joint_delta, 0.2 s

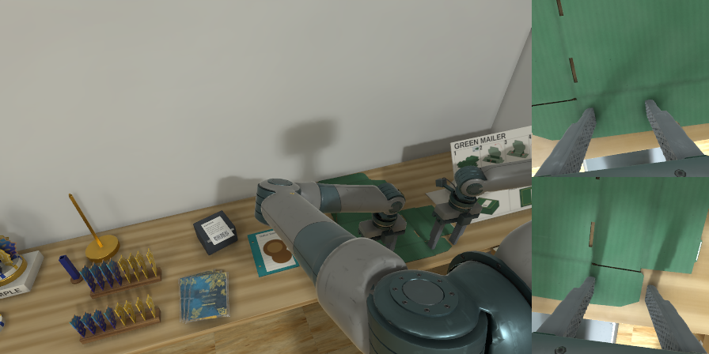R joints 66 49 -97 110 67 -69 65, 510 -255 796, 0 5 -100, 0 -100 -5, 70. L joints 72 13 -106 96 70 -73 89, 513 -15 795, 0 0 -100, 0 -100 0, 70. Torso joints 784. Base. Camera -53 408 1645, 79 -12 -60, -22 -97 -8

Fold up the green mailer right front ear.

R498493500494499500501500 L490497496486494508493500 T499 B500500500
